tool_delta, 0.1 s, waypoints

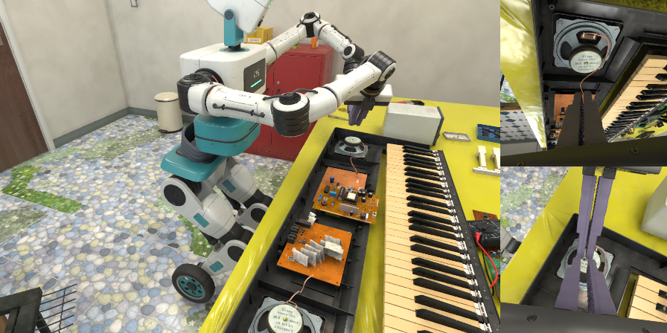R 359 379 970, 6 82 57, 99 0 -11, 11. L 363 391 1004, -7 76 -65, 99 -1 -11, 3. Base. Camera 516, 0 50 87, 100 0 0

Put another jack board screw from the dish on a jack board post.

R499500504 L501500500500501499503 B500500500
